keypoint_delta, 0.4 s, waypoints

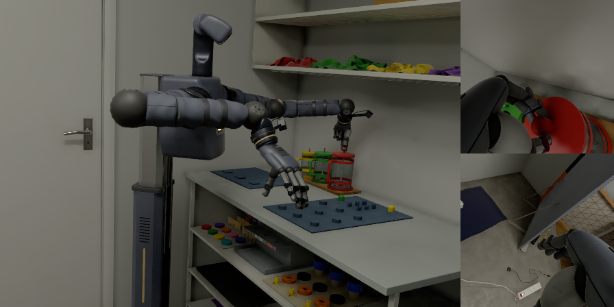R 154 326 1169, 0 100 0, 74 0 -67, 96, tips 15 -12 123, 21 106 124, 4 106 125, -13 107 122, -28 104 102. L 547 357 2191, 0 100 0, -19 0 -98, 18, tips 15 -29 124, 24 -63 125, 6 -62 125, -10 -40 60, -21 -40 54. Base. Camera 565, 1 19 98, 100 -5 0

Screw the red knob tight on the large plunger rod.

R500500502500499500499499499 L499503501487500523512500476t501488497i499507499m500506497r500499497l500500499 B500500500
